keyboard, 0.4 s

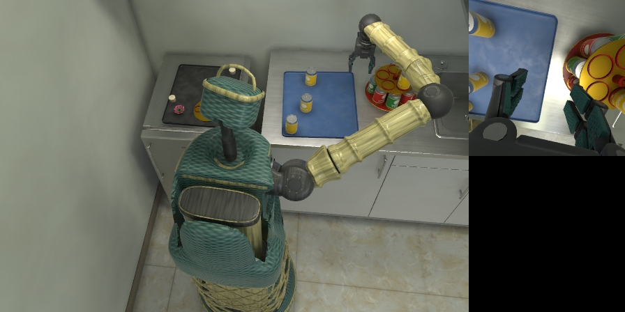R 458 1395 1367, 0 100 -1, 98 -1 -20, 72. Base. Camera 1602, -6 83 55, 100 8 0

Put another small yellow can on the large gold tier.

> a78 f29 w42
